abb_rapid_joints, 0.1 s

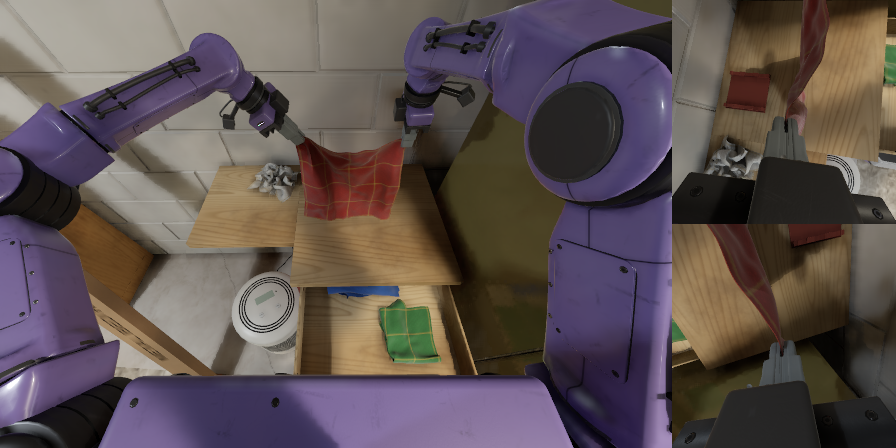R joints 147 -13 -1 73 25 -71 -65, 628 -181 1189, 24 -8 -97, 97 0 24, 2. L joints 114 35 75 74 -30 -77 -39, 628 96 1198, 20 -54 -82, -97 1 -24, 2. Torso joints 823. Base. Head 0 54. Camera 123 1 1529, 58 0 -81, 0 -100 0
T_ROB_R: MoveAbsJ [146.7,-12.6,-1.5,73.2,25.3,-70.7,-65.0], vmax, fine, tool0;
T_ROB_R: g_MoveTo 1.9;
T_ROB_L: MoveAbsJ [113.5,35.0,75.3,74.3,-29.8,-76.6,-39.1], vmax, fine, tool0;
T_ROB_L: g_MoveTo 2.1;
Set_torso [823.2];
Set_base [0.0,0.0,0.0];
Set_head [-0.1,54.4];

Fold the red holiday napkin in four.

T_ROB_R: MoveAbsJ [146.4,-12.3,-0.7,73.1,22.5,-70.2,-63.5], vmax, fine, tool0;
T_ROB_R: g_MoveTo 5.4;
T_ROB_L: MoveAbsJ [111.9,36.5,76.7,74.5,-29.1,-74.9,-41.7], vmax, fine, tool0;
T_ROB_L: g_MoveTo 0.4;
Set_base [-0.1,0.0,0.0];
Set_head [-0.1,54.2];
